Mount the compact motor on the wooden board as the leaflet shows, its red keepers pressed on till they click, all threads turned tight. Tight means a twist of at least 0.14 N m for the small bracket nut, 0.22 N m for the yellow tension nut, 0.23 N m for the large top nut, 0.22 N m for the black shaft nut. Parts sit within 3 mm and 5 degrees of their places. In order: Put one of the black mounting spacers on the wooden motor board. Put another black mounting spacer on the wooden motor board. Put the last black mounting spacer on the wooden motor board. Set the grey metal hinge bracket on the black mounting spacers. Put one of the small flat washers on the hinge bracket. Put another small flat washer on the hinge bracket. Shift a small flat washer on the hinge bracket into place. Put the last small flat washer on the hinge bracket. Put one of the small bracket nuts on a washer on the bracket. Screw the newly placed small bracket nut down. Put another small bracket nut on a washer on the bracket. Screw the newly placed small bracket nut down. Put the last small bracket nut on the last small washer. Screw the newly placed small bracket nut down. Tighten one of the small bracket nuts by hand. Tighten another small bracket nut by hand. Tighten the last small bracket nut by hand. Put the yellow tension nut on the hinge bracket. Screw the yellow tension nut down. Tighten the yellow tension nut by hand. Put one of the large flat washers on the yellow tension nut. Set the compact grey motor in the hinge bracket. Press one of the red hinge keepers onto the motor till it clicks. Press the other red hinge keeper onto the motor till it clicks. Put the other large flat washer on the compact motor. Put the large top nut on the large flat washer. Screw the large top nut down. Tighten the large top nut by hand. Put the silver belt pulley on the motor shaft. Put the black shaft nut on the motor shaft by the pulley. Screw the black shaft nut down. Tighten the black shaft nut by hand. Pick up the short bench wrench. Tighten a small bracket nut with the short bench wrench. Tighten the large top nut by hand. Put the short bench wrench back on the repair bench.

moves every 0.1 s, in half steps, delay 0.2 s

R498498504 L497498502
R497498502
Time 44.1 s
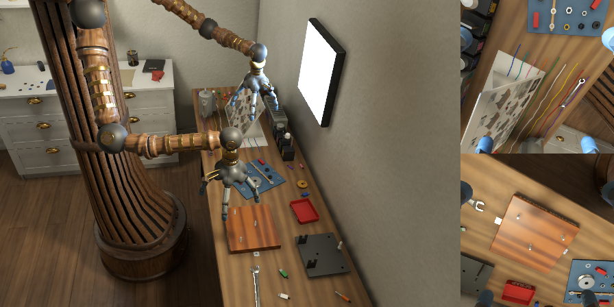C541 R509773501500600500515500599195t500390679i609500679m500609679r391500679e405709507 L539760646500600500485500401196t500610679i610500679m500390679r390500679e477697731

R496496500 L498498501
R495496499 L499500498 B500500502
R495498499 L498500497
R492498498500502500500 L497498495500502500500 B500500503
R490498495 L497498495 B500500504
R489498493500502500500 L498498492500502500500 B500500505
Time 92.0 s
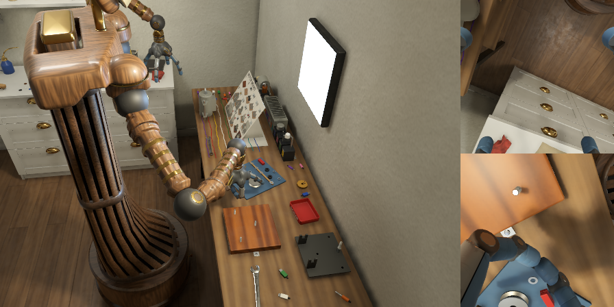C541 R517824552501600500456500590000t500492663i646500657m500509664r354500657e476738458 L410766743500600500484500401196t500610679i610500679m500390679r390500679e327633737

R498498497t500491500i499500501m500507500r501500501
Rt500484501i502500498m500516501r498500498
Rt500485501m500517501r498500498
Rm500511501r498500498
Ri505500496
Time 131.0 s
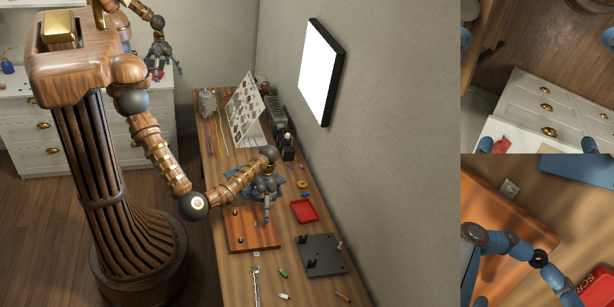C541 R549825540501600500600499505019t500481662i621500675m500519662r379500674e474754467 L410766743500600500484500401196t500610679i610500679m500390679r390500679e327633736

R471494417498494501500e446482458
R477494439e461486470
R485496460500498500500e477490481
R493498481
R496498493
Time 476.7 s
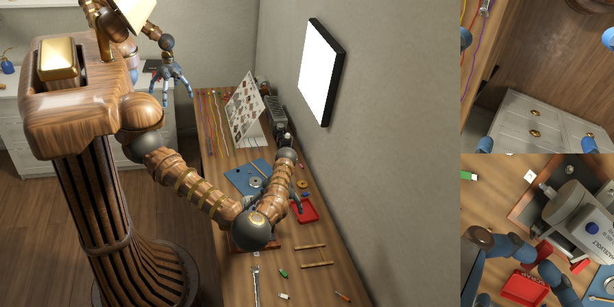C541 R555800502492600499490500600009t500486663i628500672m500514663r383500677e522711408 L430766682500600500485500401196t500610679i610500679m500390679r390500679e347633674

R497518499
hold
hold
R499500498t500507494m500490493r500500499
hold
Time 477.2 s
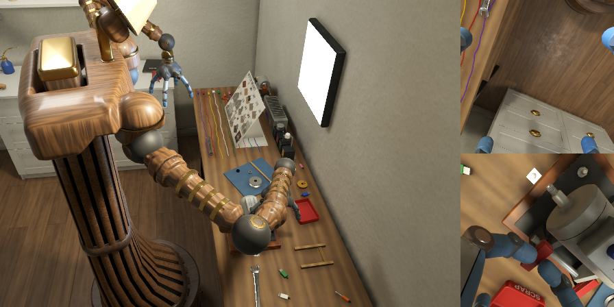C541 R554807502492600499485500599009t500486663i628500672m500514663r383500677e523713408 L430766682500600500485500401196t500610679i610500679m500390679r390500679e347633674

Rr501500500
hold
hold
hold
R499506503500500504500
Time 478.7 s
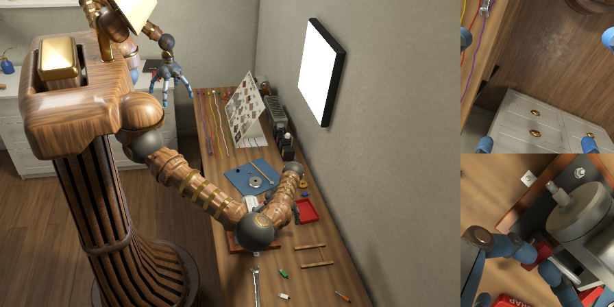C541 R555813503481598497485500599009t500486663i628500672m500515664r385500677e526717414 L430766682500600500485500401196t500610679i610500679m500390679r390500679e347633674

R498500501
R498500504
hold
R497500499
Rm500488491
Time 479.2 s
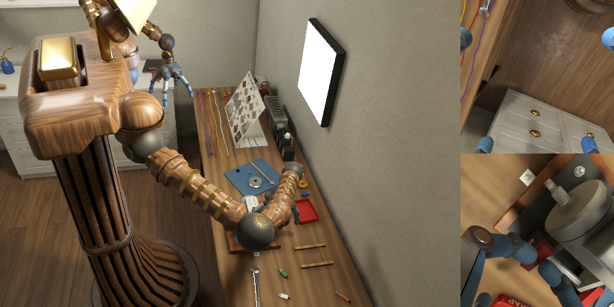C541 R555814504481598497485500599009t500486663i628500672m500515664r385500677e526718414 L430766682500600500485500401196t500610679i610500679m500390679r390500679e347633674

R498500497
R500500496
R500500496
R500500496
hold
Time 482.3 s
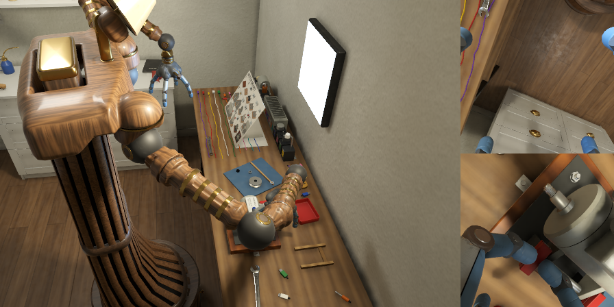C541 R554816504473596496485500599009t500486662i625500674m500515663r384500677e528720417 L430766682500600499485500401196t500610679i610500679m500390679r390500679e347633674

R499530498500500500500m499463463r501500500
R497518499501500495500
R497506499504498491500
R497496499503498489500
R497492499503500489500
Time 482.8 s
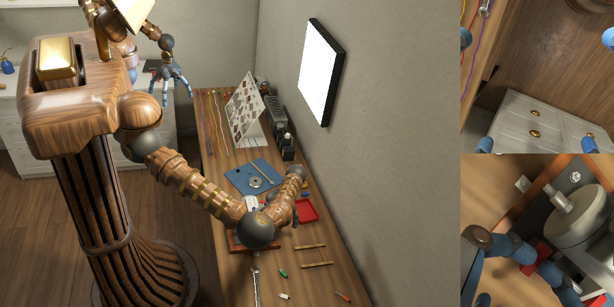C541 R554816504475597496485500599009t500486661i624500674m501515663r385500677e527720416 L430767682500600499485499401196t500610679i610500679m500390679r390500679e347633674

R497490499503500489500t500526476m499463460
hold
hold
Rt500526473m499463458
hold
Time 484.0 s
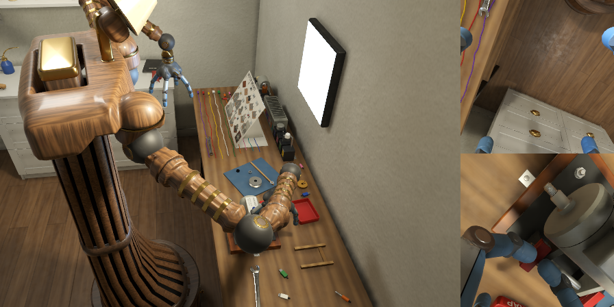C541 R554815504483598498485500599011t500485664i624500674m500515664r385500677e525719413 L430766682500600500485500401196t500610679i610500679m500390679r390500679e347633674

Rt500493499i513500491r483500491
Ri515500489r479500488
Ri509500493r486500490
Ri508500493r488500491
hold
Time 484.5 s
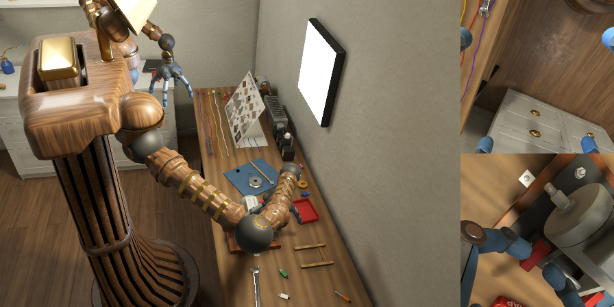C541 R554815504482598498485500599026t500477663i639500663m500523663r363500665e525719413 L430766682500600500485500401196t500610679i610500679m500390679r390500679e347633674

Ri503500497r492500493
Ri504500496r496500496
hold
R498496501m500501500
R495486508500498500500i505500496
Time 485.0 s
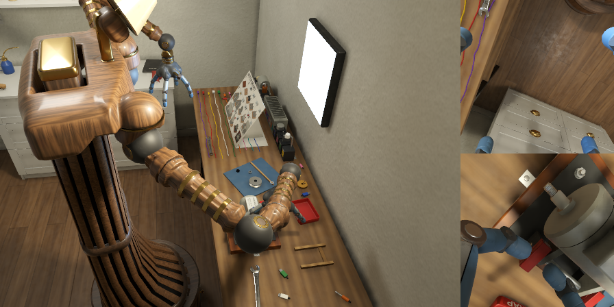C541 R554815504482598498485500599026t500477663i642500661m500523663r355500658e525719413 L430766682500600500485500401196t500610679i610500679m500390679r390500679e347633674

R494474520501496497500
R493468542501494497500i503500497e525484529
R491466566501494497500e536488548
R492474587502492496500e542494561
R494486597502492496500e544506576
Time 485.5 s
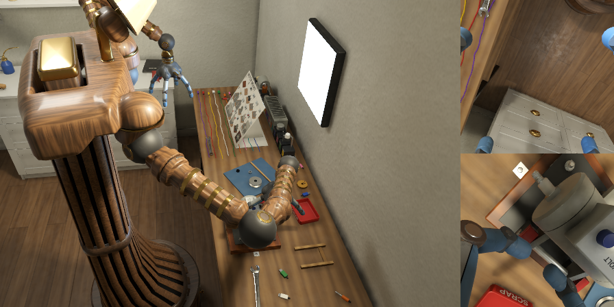C541 R553808513484599497481499598027t500477663i646500657m500524663r354500657e530716419 L430766681500600500485500401196t500610679i610500679m500390679r390500679e347633674

R498498602502492496500e543512586
R501506602502492496500e540516593
R508518598504490495500e534516591
R515528594504488495500e528518593
R518534592503486493500e522522590
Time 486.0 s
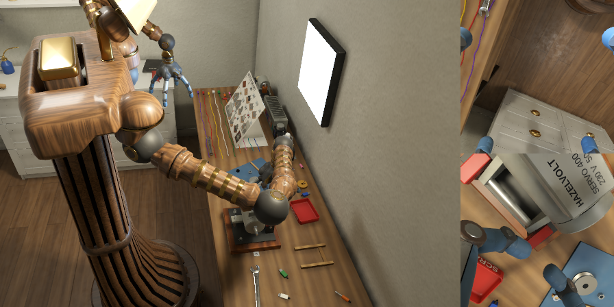C541 R553809541488599498473499596027t500477663i646500657m500524663r354500657e541718442 L430767682500600500485500401196t500610679i610500679m500390679r390500679e347633674

R520540591505486492500e516524588
R523544589505486492500e512524589
R524544586504484491500e508522594
R522546587504484491500e502524592
R520546584504484491500e497524588
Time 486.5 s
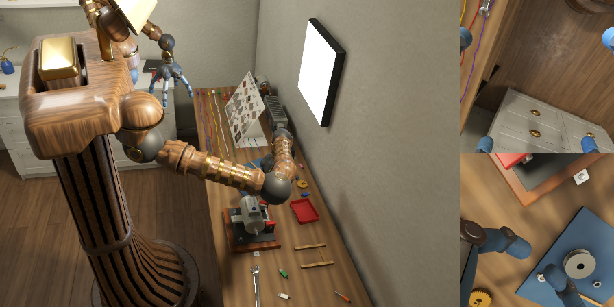C541 R559819564492600498461498592027t500477663i646500657m500524663r354500657e545723463 L430767682500600500485500401196t500610679i610500679m500390679r390500679e347633674

R521542576504486491500e494520583
R519538566504488491500e492516575
R515528547503492493500
R510516529502494496500
R505506511
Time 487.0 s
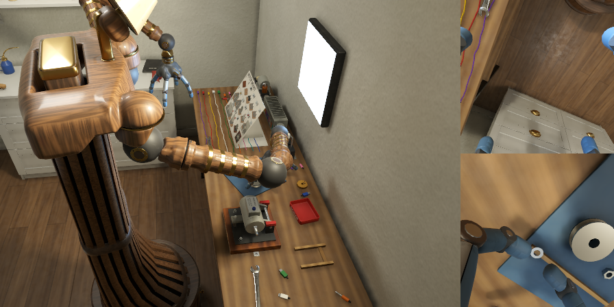C541 R564831587499600499449500586027t500477663i646500657m500524663r354500657e544729490 L430767682500600499485499401196t500610679i610500679m500390679r390500679e347633674

R500502500
hold
hold
hold
hold
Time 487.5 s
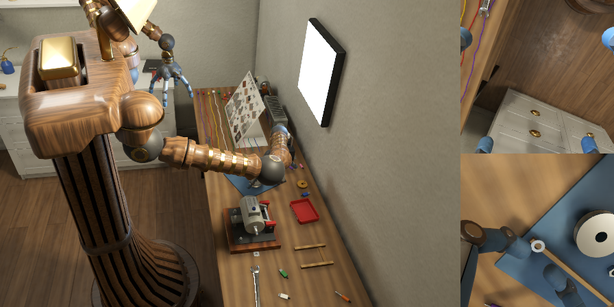C541 R565832589500600500447500585027t500477663i646500657m500524663r354500657e543729491 L430766682500600500485500401196t500610679i610500679m500390679r390500679e347633674

R499508498
R499518498498500501500
R499522498497500502500
R499520498
R499518498
R499516498
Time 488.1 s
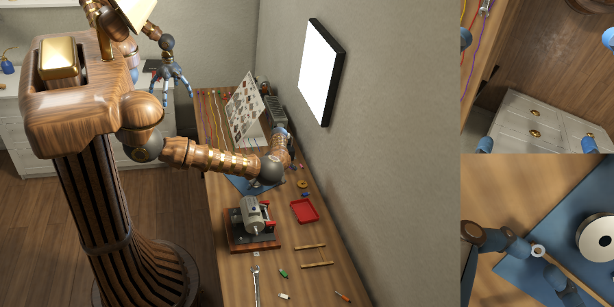C541 R565836589499600499448500585027t500477663i646500657m500524663r354500657e543731493 L430767682500600499485500401196t500610679i610500679m500390679r390500679e347633674

R499508498
R498502497
Rt500503500m500498501
Rt500506500m500496501
Rm500496500
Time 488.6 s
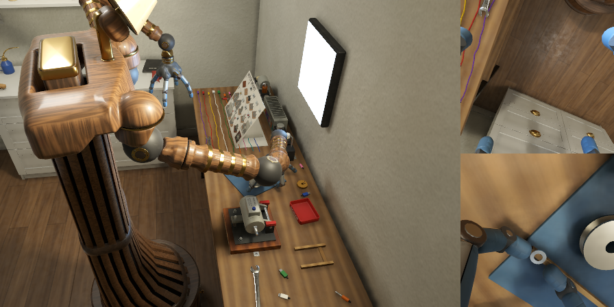C541 R565839589499600499447500585027t500477663i646500657m500523662r354500657e542733494 L430767682500600499485500401196t500610679i610500679m500390679r390500679e347633674

Rt500506499m500495500
Rt500500499m500496501
Rm500496501
Rm500496501
Rm500496501
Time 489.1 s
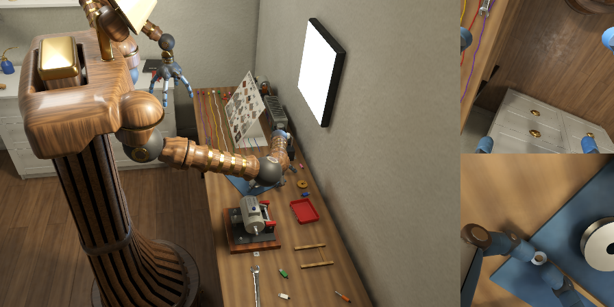C541 R565839589499600499447500585015t500482664i646500657m500516662r354500657e542733494 L430767682500600499485500401196t500610679i610500679m500390679r390500679e347633674

Rm500496501
Rt500502499m500500499
Rt500504497i495500504m500498497r504500504
Rt500505497i493500506m500497497r508500506
Rt500504498i492500506r508500506
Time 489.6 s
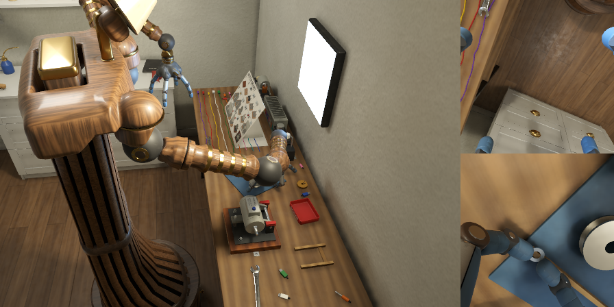C541 R565839589499600499447501585012t500481663i646500657m500513662r354500657e542733494 L430767682500600499485499401196t500610679i610500679m500390679r390500679e347633674

Ri492500506r508500506
Rt500503498i492500506r508500506
Ri492500505r508500505
Ri492500505r508500505
R497498499i492500505r508500505
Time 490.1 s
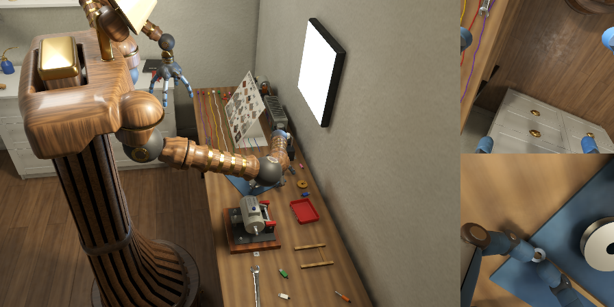C541 R565839589499600499447501585012t500482663i634500667m500513662r367500667e542733494 L430767682500600499485499401196t500610679i610500679m500390679r390500679e347633674

R497492499
R499484498i494500504r506500504
R501478497
R497474495500502500500e507484500
R491470485499506498500
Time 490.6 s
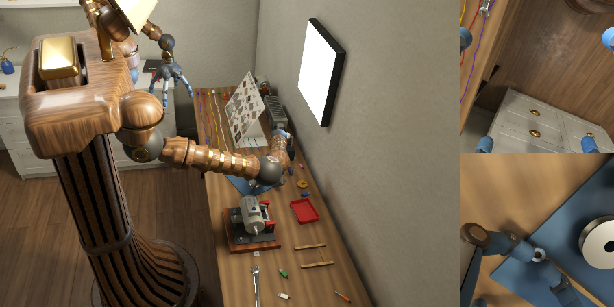C541 R565837589499600499447501585011t500482663i624500673m500513662r377500674e542732494 L430767682500600499485499401196t500610679i610500679m500390679r390500679e347633674

R484466474500512496500
R473458460500522493500
R462452448498528489500
R462452446498526489500e508476448
R467458452499524491500e506478456
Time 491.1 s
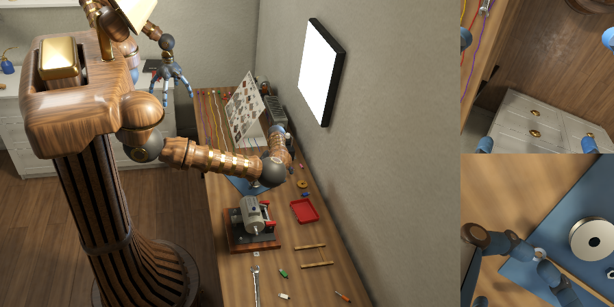C541 R562829584502600499456502590011t500482662i622500674m500513662r378500675e544728486 L430767682500600499485499401196t500610679i610500679m500390679r390500679e347633673

R475470463499518494500
R483480475500512496500
R492490486499506498500
hold
hold
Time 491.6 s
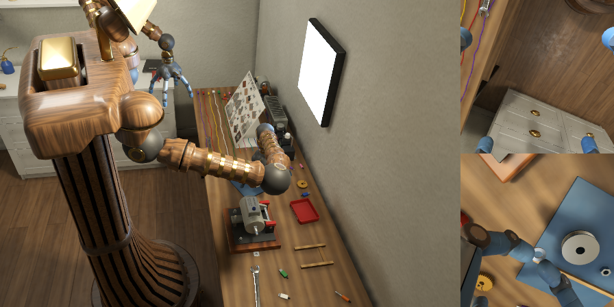C541 R554820573511599497475505597011t500482662i622500674m500513662r378500675e546724474 L430767682500600499485499401196t500610679i610500679m500390679r390500679e347633674

hold
Ri499500500m500495497
R499490498e500490504 L498488497e503496505
R499474498e500476504 L498474497e503480505
R499458498e500462504 L498460497e505466504
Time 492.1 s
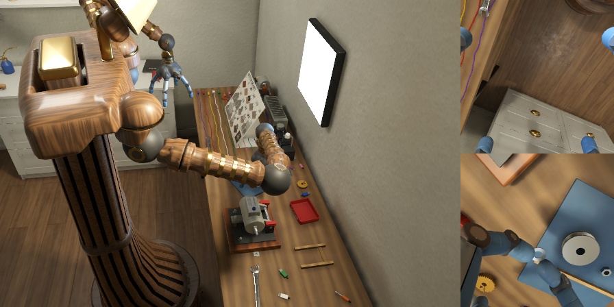C541 R554819572510599496476506597011t500482662i621500675m500513662r378500675e546723474 L430766682500600499485499401196t500610679i610500679m500390679r390500679e347632674

R498450497e501456502 L498448497e503458501
R498448497e501456502 L498446497e503456501
R498450497e499458503 L498450497e504458502
R499456498e500458504 L499456498e506462506
R499460498e500460504 L499460498e507464508
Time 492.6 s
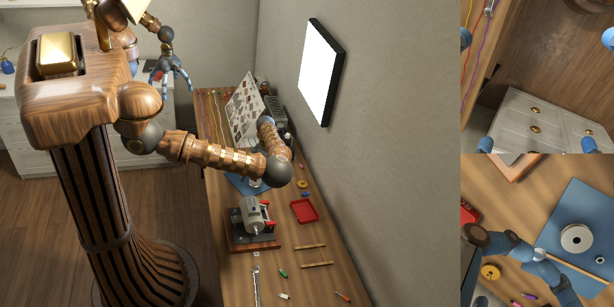C541 R554807573510599497476506597011t500482663i621500675m500513662r378500675e546711473 L430754682500600500485500401196t500610679i610500679m500390679r390500679e346620673

R499462498e500462504 L501462497e507464508
R499468498e498466504 L500468496e506468510
R498482497e499478505 L498480497e507480512
R498494497
hold
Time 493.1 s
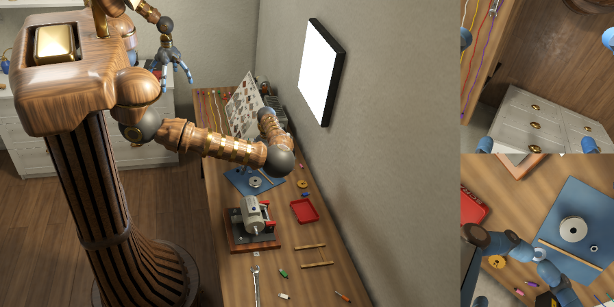C541 R554798573510599497476506597011t500482663i621500675m500513662r378500675e546702474 L430745682500600500485500401196t500610679i610500679m500390679r390500679e347612673

hold
hold
hold
Rt500502499m499495496 B494498500
L498498497 B482492500
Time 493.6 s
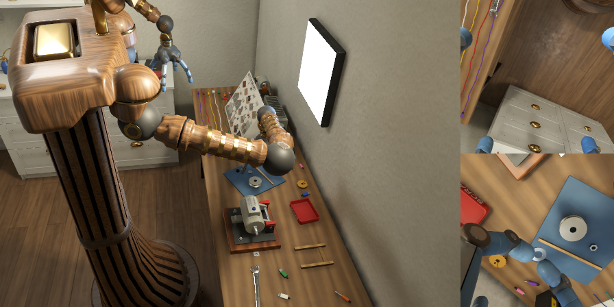C541 R554797573510599496476506597011t500482663i621500675m500513662r378500675e546701474 L430744682500600499485499401196t500610679i610500679m500390679r390500679e347611674

B470485500
B465482500
B470485500
B483491500
hold
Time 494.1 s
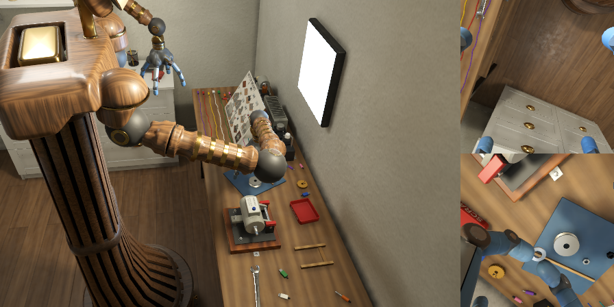C541 R542796560511599497476506597011t500482663i621500675m500513662r378500675e535701462 L418743669500600500485500401196t500610679i610500679m500390679r390500679e335610662

hold
hold
hold
hold
hold
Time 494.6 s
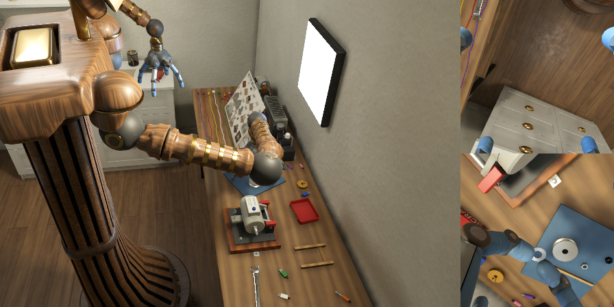C541 R544798562510599496476506597011t500482663i621500675m500513662r378500675e534701462 L421745671500600499485499401196t500610679i610500679m500390679r390500679e336611662

hold
hold
hold
R501486502
R495470491500502500500 L498498497
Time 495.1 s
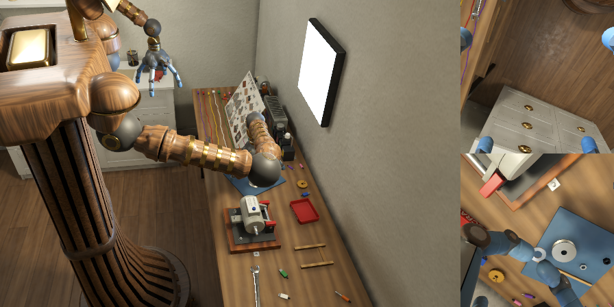C541 R542797560510599497476506597011t500482663i621500675m500513662r378500675e534701462 L418744669500600500485500401196t500610679i610500679m500390679r390500679e335611662

R480476468501510495500
R463492447502518492500
R450506430503526489500e491510447
R444514419502530487500
R442518416502530487500
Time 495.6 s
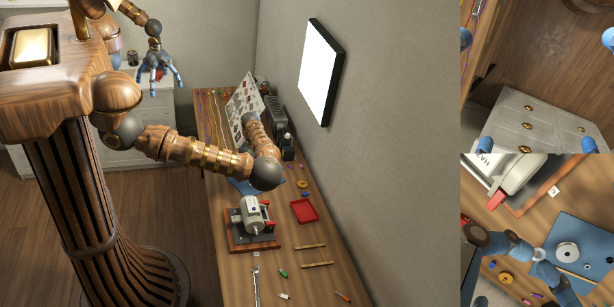C541 R536794551515599496489506599011t500482663i621500675m500513662r378500675e534701452 L418744669500600500485500401196t500610679i610500679m500390679r390500679e335611661

R443518418504530488500
R442518416504532488500
R441518414504532488500e470530439
R441518414506530487500
R441518419506530487500
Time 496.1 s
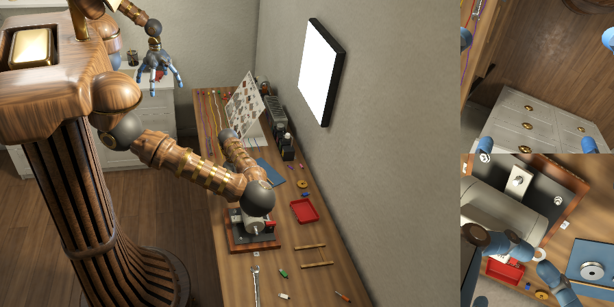C541 R521799528526596495519500598011t500482663i621500675m500513662r378500675e526709433 L419744669500600499485499401196t500610679i610500679m500390679r390500679e335611661

R451524431504526488500
R466532448502518492500
R495536473501510497500
R519536493
R530528503
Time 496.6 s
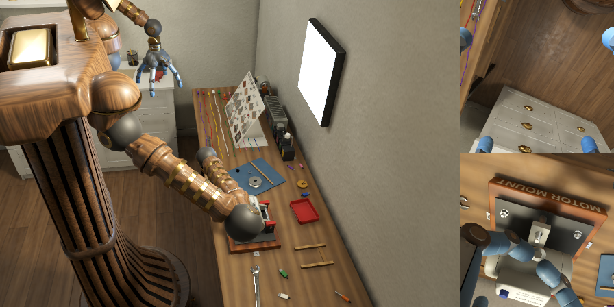C541 R511806512534594493538493592011t500482663i621500675m500513662r378500675e517717421 L418744669500600499485500401196t500610679i610500679m500390679r390500679e335611662

R528516504e506494506
R514506501e507492503
hold
Rt500503498m501496497
R500498496
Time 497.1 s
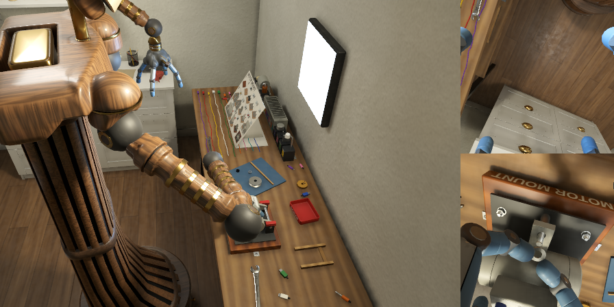C541 R517811513533594493538494592011t500482663i621500675m500513662r378500675e518717421 L419744669500600499485499401196t500610679i610500679m500390679r390500679e335611662

hold
hold
hold
R499500494
hold
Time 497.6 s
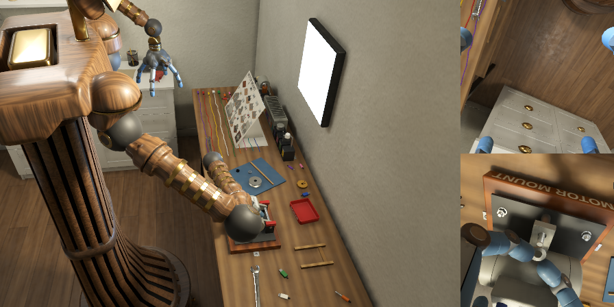C541 R517811513534594493538494592011t500482663i621500675m501513662r378500675e518717421 L419744669500600499485499401196t500610679i610500679m500390679r390500679e335611662

hold
R499498498
hold
R500502500501500497500
R503508501499500494500
R503510501497500490500
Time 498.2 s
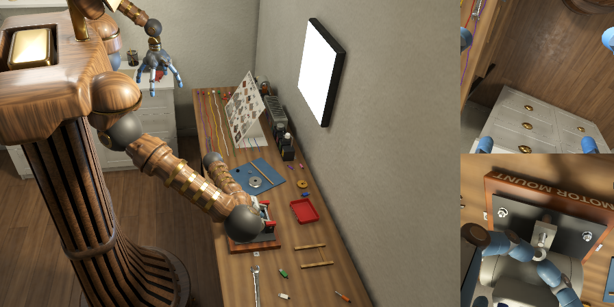C541 R517811513534594493538493592011t500482663i621500675m501513662r378500675e518717421 L418744669500600499485499401196t500610679i610500679m500390679r390500679e335611662

R503512501497500490500
R503512501498500492500
R501512497
R499512498
R499510498
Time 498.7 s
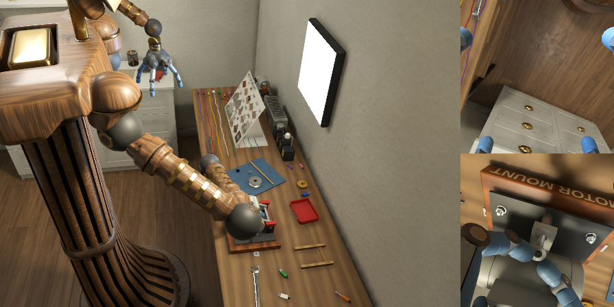C541 R518814513540591490538493592011t500482663i621500675m501513662r378500675e518720425 L418744669500600499485499401196t500610679i610500679m500390679r390500679e335611662

R501506497
R501504497
R501502497
R501502497
Rm499496497r501500500
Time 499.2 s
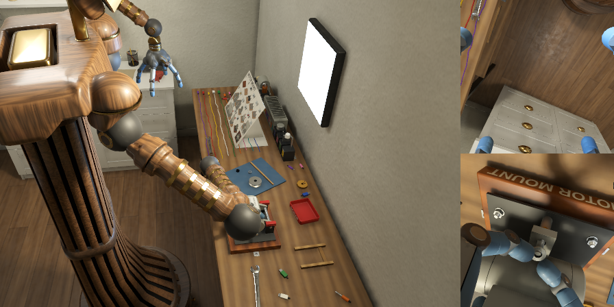C541 R518816513541591490538493592011t500482663i621500675m501513662r378500674e518721425 L418744669500600499485500401196t500610679i610500679m500390679r390500679e335611662

R499504498
R499506498
R498506497
Rt500501499m499498499
Rt500499500m501500500r501500501
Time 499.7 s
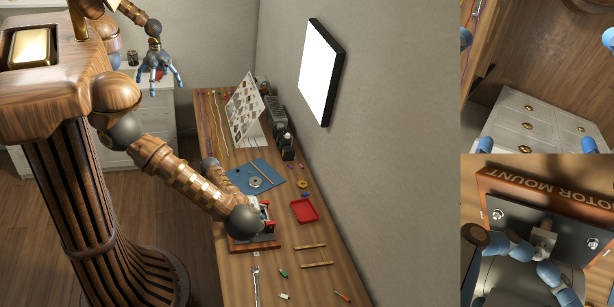C541 R519817513541591490538493592011t500482663i621500675m500513662r377499673e518721425 L418744669500600499485499401196t500610679i610500679m500390679r390500679e335611662

Rm500501500
R499500498t500498500m500502500r501500501
Rt500497500m500503500
Rt500497500m500504500
Rt500495500i510500494m500509501r495501497
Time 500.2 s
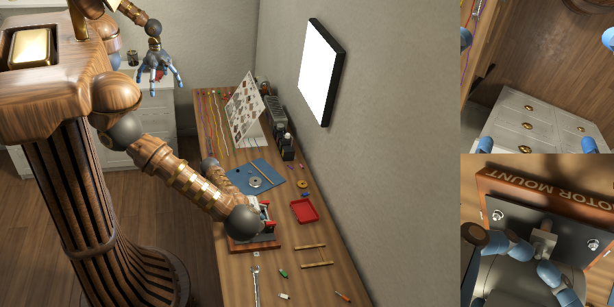C541 R519817513541591490538493592015t500480663i621500675m500514662r376499673e518721425 L418744669500600499485499401196t500610679i610500679m500390679r390500679e335611662

Rt500498500i517500489m500509501r487501491
Ri519500488m499509502r485502490
Ri515500490m499508502r484501488
Ri509500493r490500492
Rm498506503
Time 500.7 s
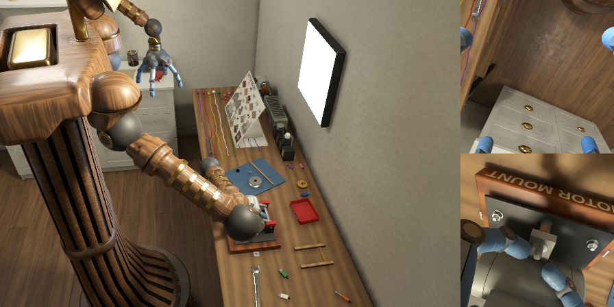C541 R518817513540591491538493592026t500476663i642500662m501522661r360500663e517721425 L418744669500600499485500401196t500610679i610500679m500390679r390500679e335611662

Ri502500498m498506503
Ri504500496r499500499
Rm498506504
R502492499t500502499i503500497m499501501
R503476498499500503500t500508495i500500499m499491494r504500503
R503454498500500504500t500514491i497500502m499480486r508500506
